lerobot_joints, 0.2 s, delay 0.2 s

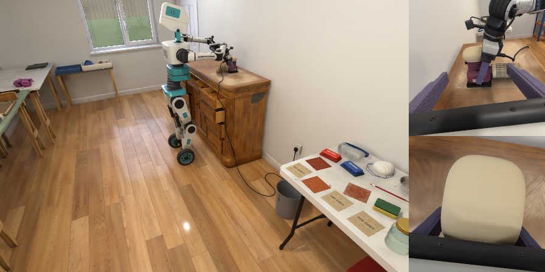R joints 85 10 -81 69 -115 84 57, 623 -28 977, 37 1 -93, 2 -100 0, 98. L joints 103 48 -115 69 -1 61 -93, 593 150 1125, 16 -94 -31, -99 -17 -1, 128. Torso joints 386. Base. Camera -570 -2288 1669, 30 80 -52, 93 -37 -4
{"right_j1.pos": 85.1, "right_j2.pos": 9.8, "right_j3.pos": -80.9, "right_j4.pos": 68.8, "right_j5.pos": -115.3, "right_j6.pos": 84.1, "right_j7.pos": 57.2, "right_grip.pos": 76, "left_j1.pos": 103.5, "left_j2.pos": 48.2, "left_j3.pos": -115.2, "left_j4.pos": 68.6, "left_j5.pos": -1.0, "left_j6.pos": 61.2, "left_j7.pos": -92.7, "left_grip.pos": 100, "t1.pos": 386.0, "forward.pos": 0.0, "left.pos": 0.0, "turn_left.pos": 0.0}

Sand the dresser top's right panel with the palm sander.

{"right_j1.pos": 84.4, "right_j2.pos": 2.3, "right_j3.pos": -81.2, "right_j4.pos": 50.1, "right_j5.pos": -113.9, "right_j6.pos": 79.5, "right_j7.pos": 47.0, "right_grip.pos": 69, "left_j1.pos": 102.9, "left_j2.pos": 47.4, "left_j3.pos": -115.1, "left_j4.pos": 67.1, "left_j5.pos": -0.7, "left_j6.pos": 61.9, "left_j7.pos": -92.8, "left_grip.pos": 100, "t1.pos": 384.9, "forward.pos": 0.0, "left.pos": 0.0, "turn_left.pos": 0.0}
